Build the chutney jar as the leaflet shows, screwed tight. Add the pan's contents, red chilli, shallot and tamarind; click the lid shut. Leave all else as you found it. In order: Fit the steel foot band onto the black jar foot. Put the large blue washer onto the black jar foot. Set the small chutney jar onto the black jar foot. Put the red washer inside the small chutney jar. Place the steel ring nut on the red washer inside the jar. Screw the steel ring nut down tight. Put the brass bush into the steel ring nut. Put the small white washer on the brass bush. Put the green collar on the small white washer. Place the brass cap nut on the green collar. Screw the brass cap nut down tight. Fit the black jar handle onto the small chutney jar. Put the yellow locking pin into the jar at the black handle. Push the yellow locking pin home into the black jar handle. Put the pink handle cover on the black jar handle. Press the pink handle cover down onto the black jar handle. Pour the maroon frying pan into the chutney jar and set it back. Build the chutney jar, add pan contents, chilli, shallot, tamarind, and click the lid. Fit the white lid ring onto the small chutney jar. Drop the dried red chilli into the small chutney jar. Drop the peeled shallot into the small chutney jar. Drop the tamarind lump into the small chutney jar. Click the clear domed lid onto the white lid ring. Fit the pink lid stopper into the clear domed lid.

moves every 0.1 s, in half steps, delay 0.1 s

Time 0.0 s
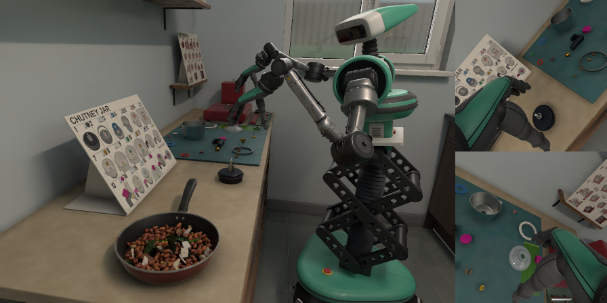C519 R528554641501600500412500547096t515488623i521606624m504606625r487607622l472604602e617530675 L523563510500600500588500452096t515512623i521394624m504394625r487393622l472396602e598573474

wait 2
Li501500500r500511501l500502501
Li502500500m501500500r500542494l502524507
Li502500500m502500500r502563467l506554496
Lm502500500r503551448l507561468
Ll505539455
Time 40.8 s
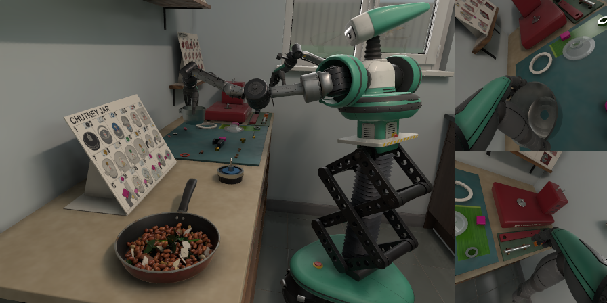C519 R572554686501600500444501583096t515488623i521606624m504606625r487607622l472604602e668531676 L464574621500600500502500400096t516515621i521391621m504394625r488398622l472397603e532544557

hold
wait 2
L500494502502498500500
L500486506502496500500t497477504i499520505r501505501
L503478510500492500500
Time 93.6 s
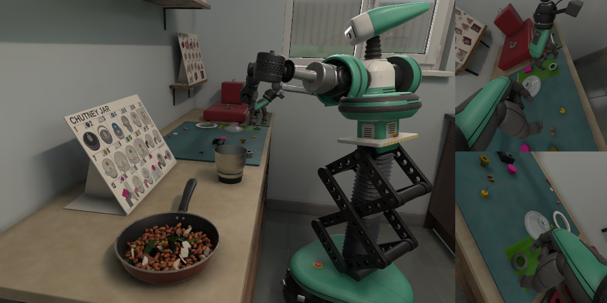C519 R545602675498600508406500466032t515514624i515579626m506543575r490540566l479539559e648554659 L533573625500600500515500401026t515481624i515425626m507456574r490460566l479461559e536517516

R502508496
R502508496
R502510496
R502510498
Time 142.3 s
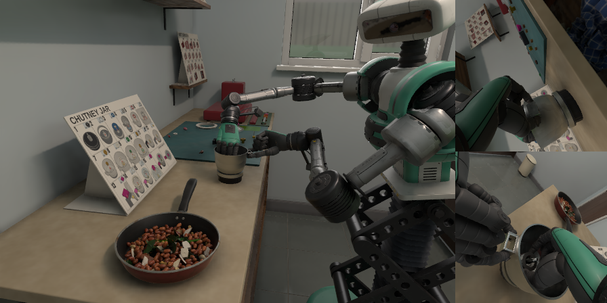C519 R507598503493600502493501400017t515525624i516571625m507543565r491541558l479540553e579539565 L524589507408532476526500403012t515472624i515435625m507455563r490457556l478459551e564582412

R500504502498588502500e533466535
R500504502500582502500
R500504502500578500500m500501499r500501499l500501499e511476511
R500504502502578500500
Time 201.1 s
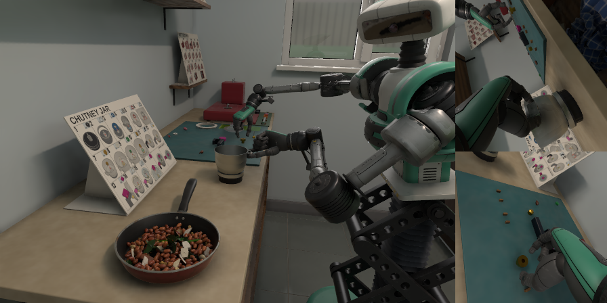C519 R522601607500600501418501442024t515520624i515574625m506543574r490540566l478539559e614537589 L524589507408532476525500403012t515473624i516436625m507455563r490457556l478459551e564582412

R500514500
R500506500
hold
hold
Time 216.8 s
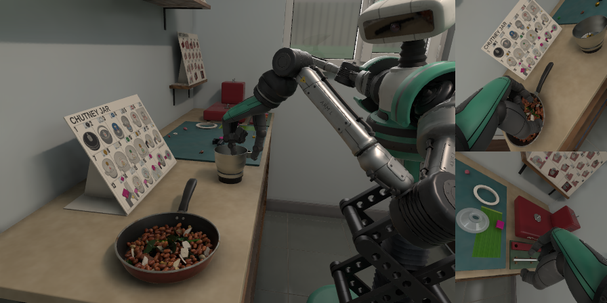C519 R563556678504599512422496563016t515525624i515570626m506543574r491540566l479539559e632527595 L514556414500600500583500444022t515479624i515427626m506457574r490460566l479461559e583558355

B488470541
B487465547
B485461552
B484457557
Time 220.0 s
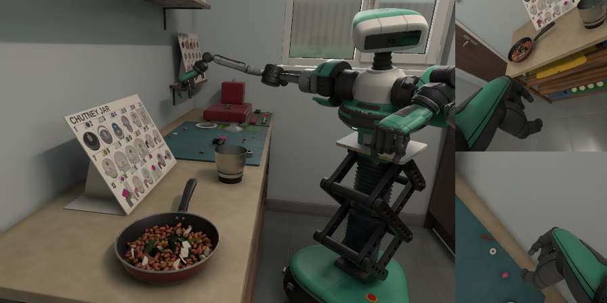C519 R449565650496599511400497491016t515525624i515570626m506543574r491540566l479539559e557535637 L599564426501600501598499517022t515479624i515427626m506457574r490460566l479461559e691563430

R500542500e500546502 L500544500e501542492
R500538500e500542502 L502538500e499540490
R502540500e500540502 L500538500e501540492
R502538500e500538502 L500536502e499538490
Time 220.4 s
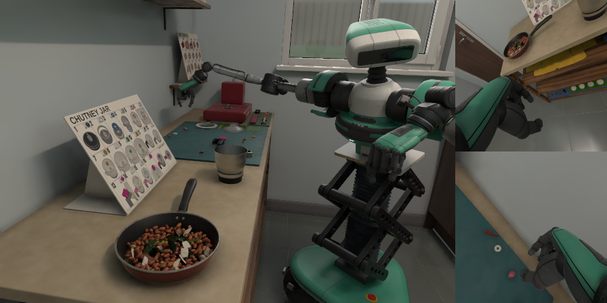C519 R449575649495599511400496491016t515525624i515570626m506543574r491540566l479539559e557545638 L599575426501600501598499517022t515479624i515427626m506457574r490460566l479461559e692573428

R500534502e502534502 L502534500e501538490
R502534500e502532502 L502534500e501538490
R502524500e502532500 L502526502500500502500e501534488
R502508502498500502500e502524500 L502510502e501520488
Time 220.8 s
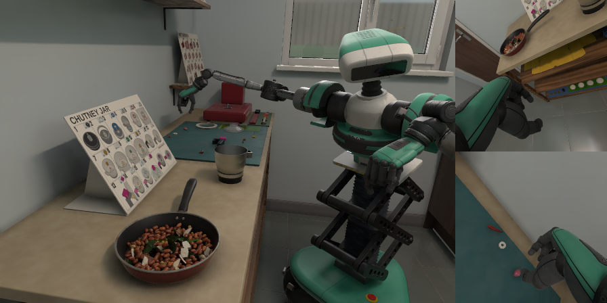C519 R449583649496599511400497491016t515525624i515570626m506543574r491540566l479539559e557552638 L599583426501600501598499517022t515479624i515427626m506457574r490460566l479461559e692581426

R502500502 L504498502e502504494
hold
hold
L500506500500500500500
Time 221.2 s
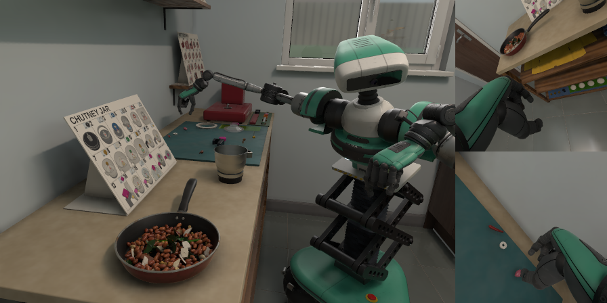C519 R450584650494599510400495491016t515525624i515570626m506543574r491540566l479539559e557555638 L599584426500600500598500517022t515479624i515427626m506457574r490460566l479461559e692583425

hold
Rt500499501i500501500
Rt500491502i499510501 L500500500
Rt500479502i499523501
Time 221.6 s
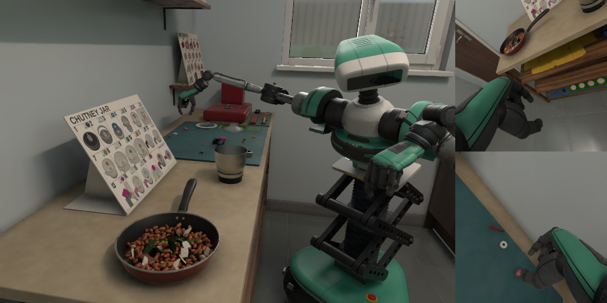C519 R450584650495599510400496491017t515524624i515570626m506543574r491540566l479539559e557555638 L599584426500600500598500517022t515479624i515427626m506457574r490460566l479461559e692583425

Rt500470499i500531498
Rt500472497i501524497
Ri501514497
hold
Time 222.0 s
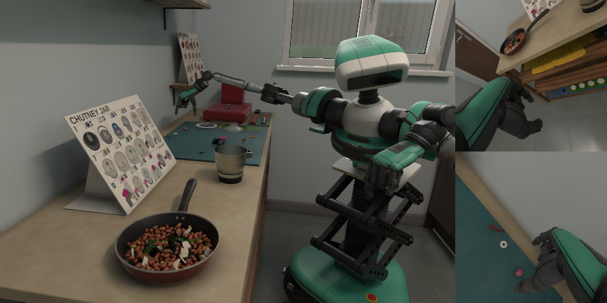C519 R450584650495599510400496491061t515496625i515601625m506543574r491540566l479539559e557555638 L599584426500600500598500517022t515479624i515427626m506457574r490460566l479461559e692583425

hold
hold
R496510496t500505501i500495501
R489522491t500510501i500489501
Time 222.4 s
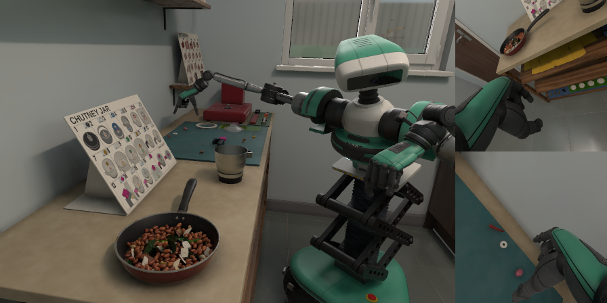C519 R450584650495599510400496491071t515488623i515605624m506543574r491540566l479539559e557555638 L599584426500600500598500517022t515479624i515427626m506457574r490460566l479461559e692583425

R479538486t500514501i500489501
R472548482t500512498i500488496
R470556478500500502500t500511492i500486487
R468558477t500512484i500486483
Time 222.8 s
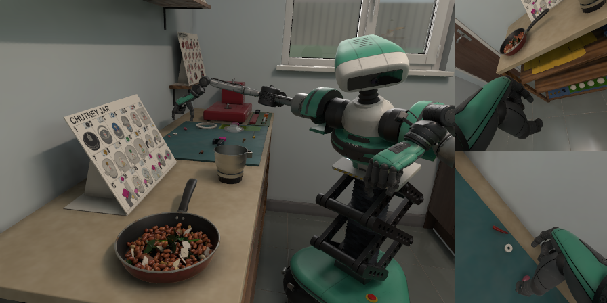C519 R445593646495599510400496491047t515504623i516589623m506543574r491540566l479539559e554558636 L599584426500600500598500517022t515479624i515427626m506457574r490460566l479461559e692583425

R470554478t501510485i501490487
R472548480t501510490i501490495
R479534486t501508496i501497499
R487522491t500503499i501496500
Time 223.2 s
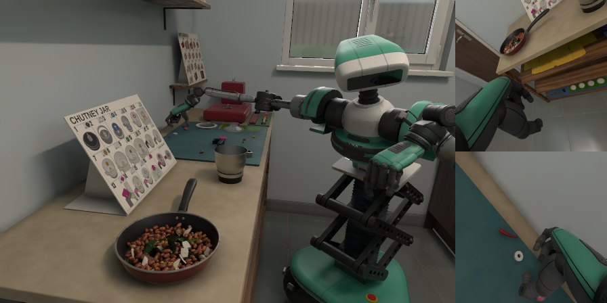C519 R439604642494599510400495491025t516517607i516573608m506543574r491540566l479539559e549564632 L599584426500600500598500517022t515479624i515427626m506457574r490460566l479461559e692583425

R494510497t500504499
hold
hold
Rt500499500i500498499
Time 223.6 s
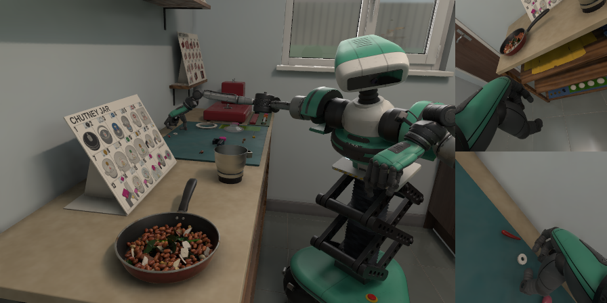C519 R438606641494599510400495491019t517523606i517571608m506543574r491540566l479539559e548566630 L599584426500600500598500517022t515479624i515427626m506457574r490460566l479461559e692583425

R502500500t500501500i499499500
R502502498i500498499
R500504498t500504499i500496499m501500498r499500498l500500498
R500506496t501500500i500501500m501500500r499500500l500499500
R500508494m500500501l500500501
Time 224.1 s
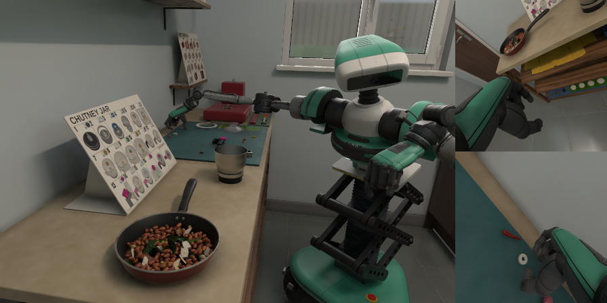C519 R438607641494599511401495491017t516524606i517569607m506543574r490540565l479539559e548566630 L599584426500600500598500517022t515479624i515427626m506457574r490460566l479461559e692583425

R500508494t500499501
R500508496500498500500r500500501
R500508496
R500510496
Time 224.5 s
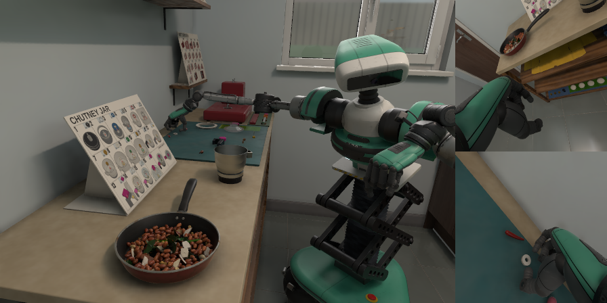C519 R438609640494599510401495491018t517524607i517571607m506543574r490540566l479539560e548566630 L599584426500600500598500517022t515479624i515427626m506457574r490460566l479461559e692583425

R500510494
R502508496
R502504498
R500504500
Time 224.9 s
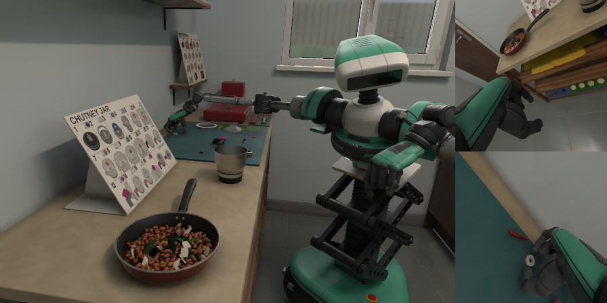C519 R438611639494599510401495491018t517524607i517571607m506543575r490540566l479539560e548566631 L599584426500600500598500517022t515479624i515427626m506457574r490460566l479461559e692583425

R500504500
R500504500
R500504500
R500506500
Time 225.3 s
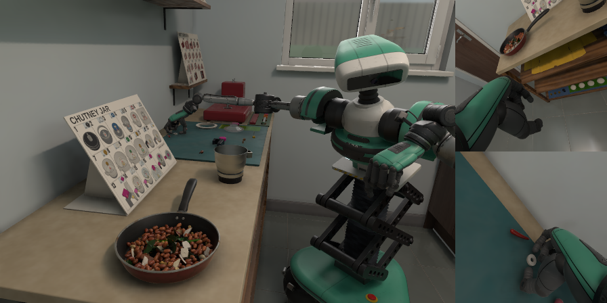C519 R438612639494599510401495491018t517524607i517571607m506543575r490540566l479539560e548566631 L599584426500600500598500517022t515479624i515427626m506457574r490460566l479461559e692583425

R500500500t500499500
hold
hold
hold
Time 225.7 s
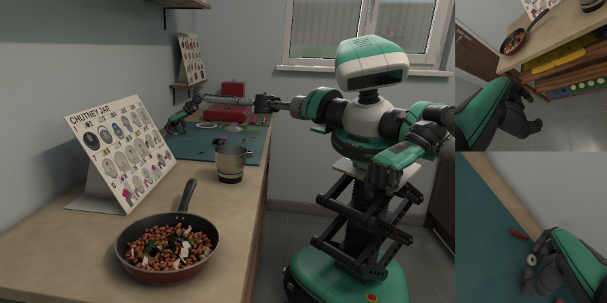C519 R438612639494599510401495491018t517523606i517571607m506543575r490540566l479539560e548566631 L599584426500600500598500517022t515479624i515427626m506457574r490460566l479461559e692583425

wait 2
Rt500502500i500497500
Rt501505500i501495500
hold
Ri501495500
Ri500495500
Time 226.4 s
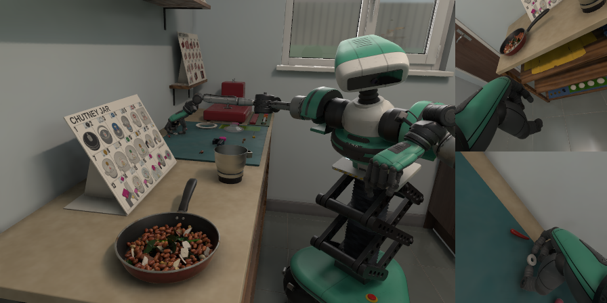C519 R438612639494599510401495490012t517527606i518566607m506543575r490540566l479539560e548566631 L599584426500600500598500517022t515479624i515427626m506457574r490460566l479461559e692583425

Rt500501500i500495500
Rt500502500i500495500
Rt500503500i501495500
Rt500504500i501495500
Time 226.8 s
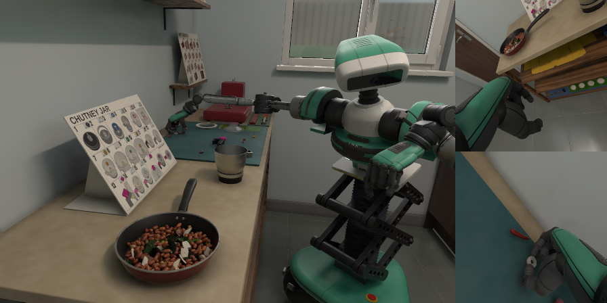C519 R438612639494599510401495490008t517529606i518561608m506543574r490540566l479539560e548566631 L599584426500600500598500517022t515479624i515427626m506457574r490460566l479461559e692583425

Rt500501499i500498499m500500499r500500499l500500499
R500502500t500503498i500496497m500500497r500500497l500500497
Rl501500497
R500502500m500500497r500500497
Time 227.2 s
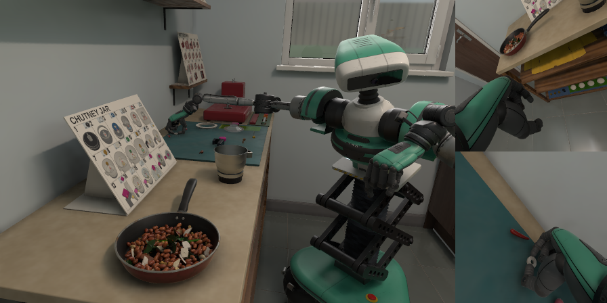C519 R438612639494599510401495491007t518530606i518561608m506543573r490540564l478539558e548566631 L599584426500600500598500517022t515479624i515427626m506457574r490460566l479461559e692583425

Rm500500497r500500497l501501498
hold
R498504500m500500497r500500497l500500498
Rm500500497r500500497l500500498
hold
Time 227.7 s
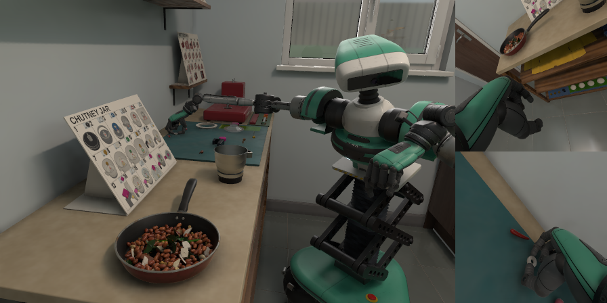C519 R438612639494599510401495491007t518531606i518562608m506543568r490540561l479540555e548566630 L599584426500600500598500517022t515479624i515427626m506457574r490460566l479461559e692583425

R500502500m500501497r500501498l500501498
hold
hold
R500492500r500501499
R500482498
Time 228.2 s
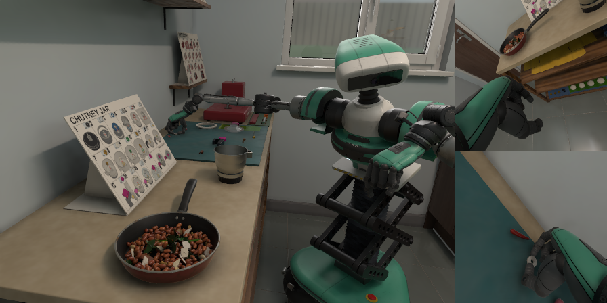C519 R438612638494599510401495491007t518531606i518562608m506544565r490541558l478541553e548566631 L599584426500600500598500517022t515479624i515427626m506457574r490460566l479461559e692583425

R505462488
R514444475500496500500
R523424460500492500500
R532412445500490500500
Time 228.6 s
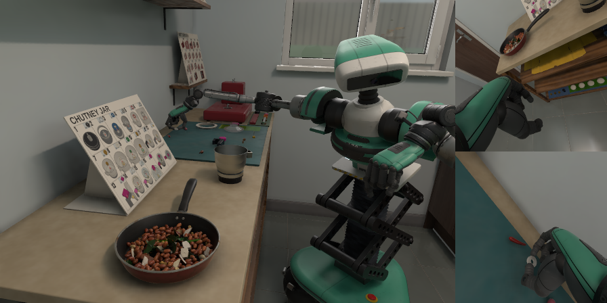C519 R439603635494599510401495489007t518531606i518562608m506544565r490542558l478541553e549564632 L599584426500600500598500517022t515479624i515427626m506457574r490460566l479461559e692583425

R537410433500490500500
R542418424500488500500
R545436412500488498500
R550454402500488498500
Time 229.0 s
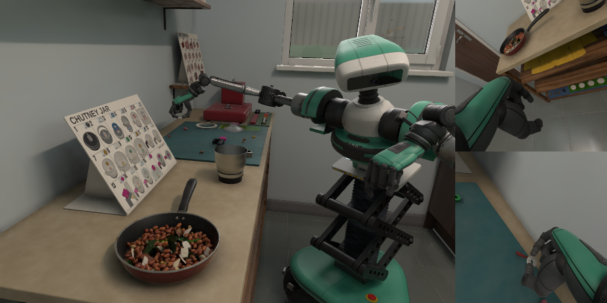C519 R447585620492599510402494481007t518531606i518562608m506544565r490542558l478541553e554558636 L599584426500600500598500517022t515479624i515427626m506457574r490460566l479461559e692583425

R554476395498488498500
R555490393498488498500
R555498391498488498500
R553500389500490500500
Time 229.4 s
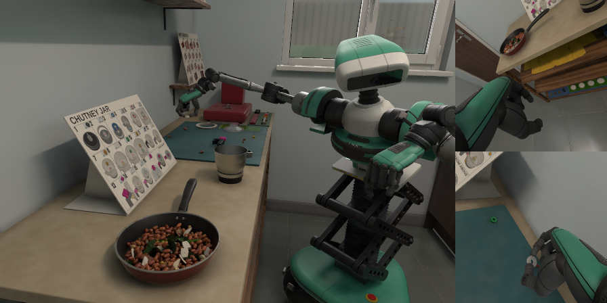C519 R458580598492599510404495472007t518531606i518562608m506544565r490542558l478541553e558554639 L599584426500600500598500517022t515479624i515427626m506457574r490460566l479461559e692583425

R553502391500490500500
R555502391498488498500
R555500391498488498500
R553500391500488498500
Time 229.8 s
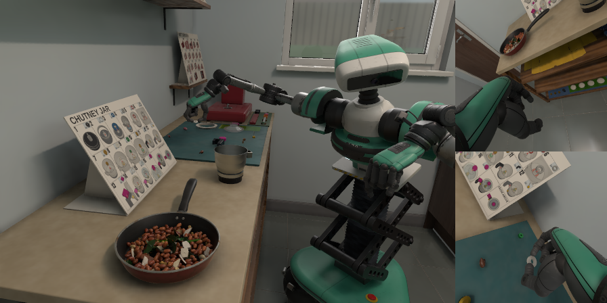C519 R470580574491599509406495465007t518531606i518562608m506544565r490542558l478541553e556556637 L599584426500600500598500517022t515479624i515427626m506457574r490460566l479461559e692583425

R553500391500488500500
R553500391500488500500e450546450
R553500391500488500500
R553498391500488500500
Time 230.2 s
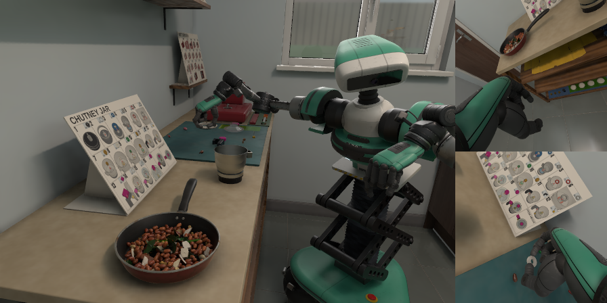C519 R481580551490599508410494457007t518531606i518562608m506544565r490542558l478541553e547565629 L599584426500600500598500517022t515479624i515427626m506457574r490460566l479461559e692583425

R555500393500488498500
R555500393500488498500
R553500391500488500500
R553500391500488500500
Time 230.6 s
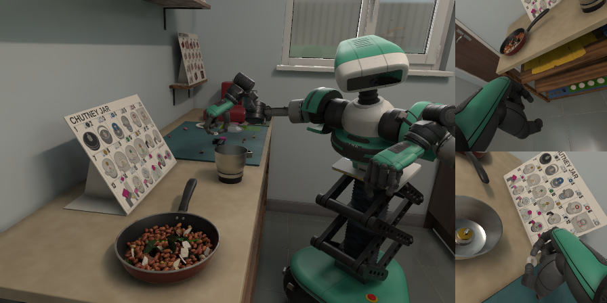C519 R493580528490599507414495450007t518531606i518562608m506544565r490542558l478541553e536573613 L599584426500600500598500517022t515479624i515427626m506457574r490460566l479461559e692583425

R553500391500488500500
R552502397500490500500e479504411
R540514423500492500500
R524528452
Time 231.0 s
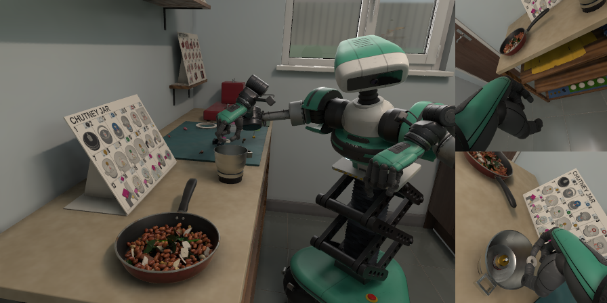C519 R504581506490599507418495443007t518531606i518562608m506544565r490542558l478541553e530577593 L599584426500600500598500517022t515479624i515427626m506457574r490460566l479461559e692583425

R510540479
R503542494
R500528502
hold
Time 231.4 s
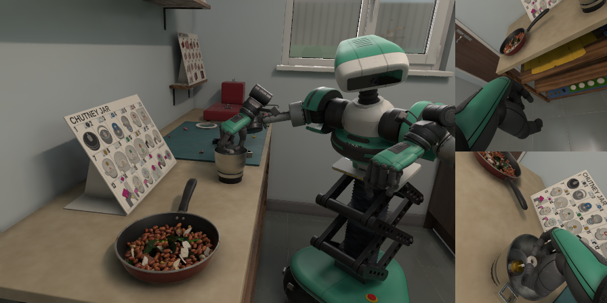C519 R506589502490599506419495442007t518531606i518562608m506544565r490542558l478541553e530580589 L599584426500600500598500517022t515479624i515427626m506457574r490460566l479461559e692583425

hold
hold
R500500500
R500504500
R500506500498500500500
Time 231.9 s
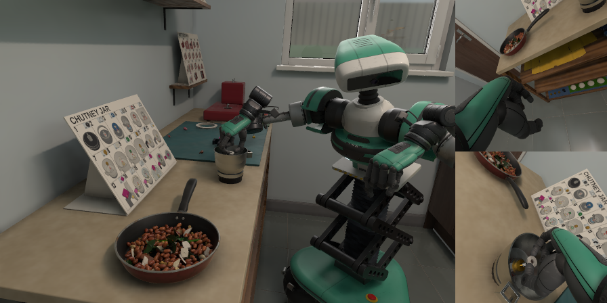C519 R506589502490599506419495442007t518531606i518562608m506544565r490542558l478541553e530580590 L599584426500600500598500517022t515479624i515427626m506457574r490460566l479461559e692583425

R500508502
R500508502498500498500
R500510502
R500510500
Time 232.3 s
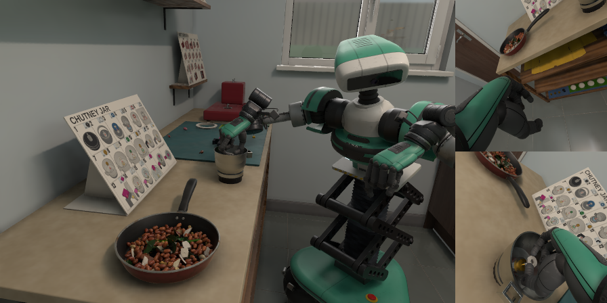C519 R506591502490599505419495442007t518531606i518562608m506544565r490542558l478541553e531581591 L599584426500600500598500517022t515479624i515427626m506457574r490460566l479461559e692583425

R502510500
R502510500
R500510502
R500510500t498501499i501495497r500501500
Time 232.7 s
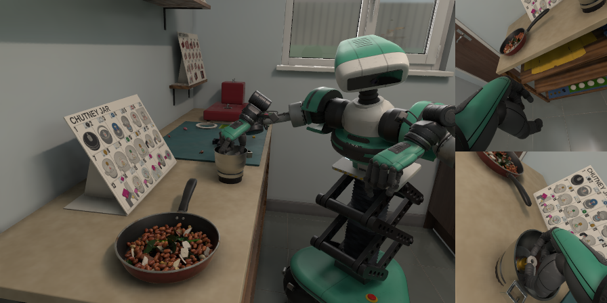C519 R507594502490599505418495442007t518531606i518562608m506544565r490542558l478541553e531582591 L599584426500600500598500517022t515479624i515427626m506457574r490460566l479461559e692583425

R500510500
R500510500
R500510500
R500498500
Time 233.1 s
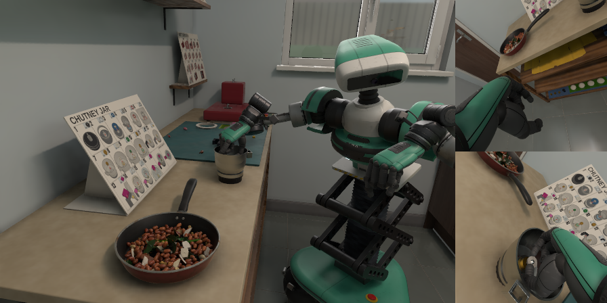C519 R507595502490599505418495442007t516530607i518561608m506544565r490542558l478541553e531583592 L599584426500600500598500517022t515479624i515427626m506457574r490460566l479461559e692583425

hold
Rt501503498
hold
hold
